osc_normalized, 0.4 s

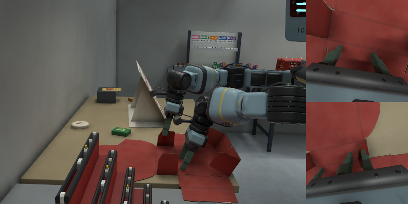R 697 -99 73, 21 8 -97, 0 -100 -8, 24. L 635 39 17, 35 0 -94, -1 -100 0, 80. Base. Camera 744 1088 484, 0 -97 -24, -100 -1 4

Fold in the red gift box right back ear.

[0.045, -0.173, -0.046, -0.112, 0.003, 0.000, 0.56, 0.000, 0.000, 0.000, 0.000, 0.000, 0.000, -0.46, 0.000, 0.000, 0.000]
